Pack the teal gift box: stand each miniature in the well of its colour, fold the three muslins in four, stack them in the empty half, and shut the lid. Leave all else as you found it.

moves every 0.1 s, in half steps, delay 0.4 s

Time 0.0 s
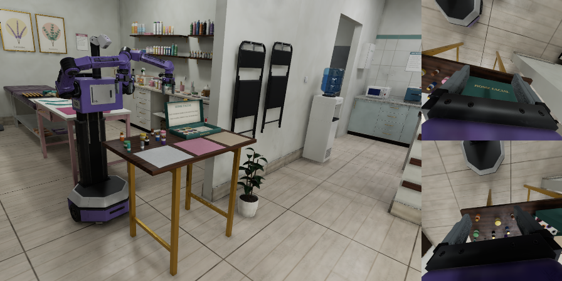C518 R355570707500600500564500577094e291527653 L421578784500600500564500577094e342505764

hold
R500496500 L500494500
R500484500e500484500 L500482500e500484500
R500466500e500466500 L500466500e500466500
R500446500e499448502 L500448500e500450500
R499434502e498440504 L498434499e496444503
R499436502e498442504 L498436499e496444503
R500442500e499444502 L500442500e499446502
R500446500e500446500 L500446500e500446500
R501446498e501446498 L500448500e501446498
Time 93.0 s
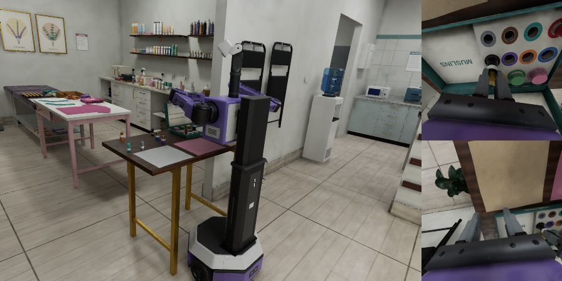C518 R552601740500600500432500427050e629576729 L481625734488597522411500454017e456560645

L500516500
L498516499
L500514500e496514498
hold
L500504500
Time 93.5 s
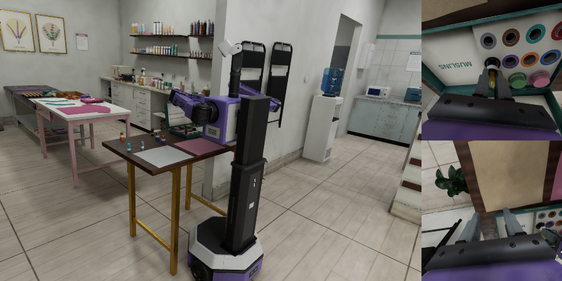C518 R552601740500600500432500427050e629576729 L482628734488597522411500454017e456561645

hold
hold
L500500500500500500511
hold
hold
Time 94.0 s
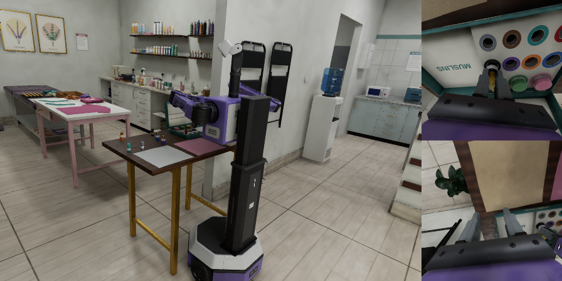C518 R552601740500600500432500427050e629576729 L482630734488597522411500454017e456563645

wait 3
L498486499
L497472496
L490456485
L479452466501496498503
L463462437500492500500e444464447
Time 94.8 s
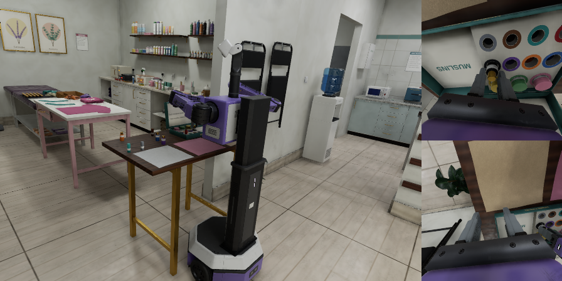C518 R552601740500600500432500427050e629576729 L482630734488597522411500454028e456563645

L447478413500488500500e426468426
L438492396500488500500e421472415
L432498389500486500500e425474407
L433500387498486499500e430478401
L433500387498486499503e438480399
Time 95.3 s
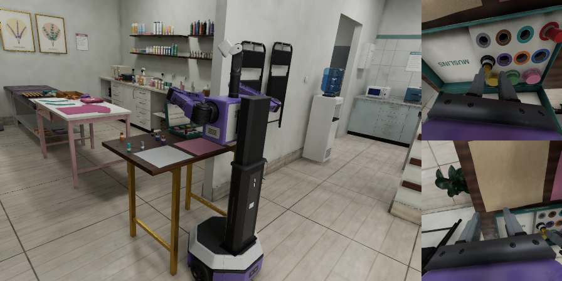C518 R552601740500600500432500427050e629576729 L479623729488597523412500452031e452557641

L433500387498486499500e443486395
L433500387498486499500e449492391
L432502386498484499500e457494386
L432502386498484499503e465498384
L432500386498484499500e471504380
